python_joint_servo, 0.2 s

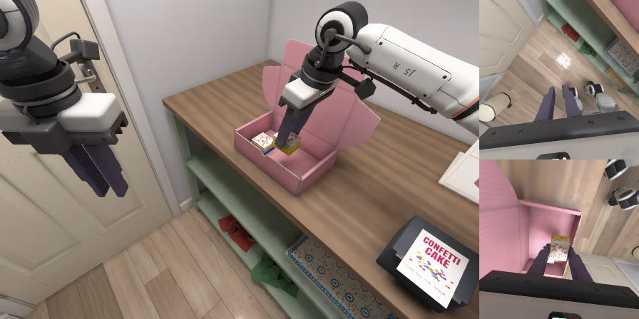R joints 83 27 -71 79 -100 92 6, 574 -118 985, 15 15 -98, -69 73 1, 44. L joints 116 54 -101 119 109 -92 64, 378 219 1038, 0 0 -100, 0 -100 0, 22. Torso joints 371. Base. Head 0 46. Camera 151 0 1342, 70 0 -72, 0 -100 0
right.servo_j([1.451, 0.479, -1.244, 1.385, -1.743, 1.604, 0.113])
right.gripper.move(0.044)
left.servo_j([2.030, 0.937, -1.761, 2.076, 1.895, -1.605, 1.116])
left.gripper.move(0.022)
torso.move(0.371)
base.move(0.000, 0.000, 0.000)
head.move(0.000, 0.801)

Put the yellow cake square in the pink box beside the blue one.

right.servo_j([1.467, 0.413, -1.253, 1.273, -1.770, 1.580, 0.099])
right.gripper.move(0.041)
left.servo_j([2.031, 0.936, -1.760, 2.077, 1.897, -1.605, 1.118])
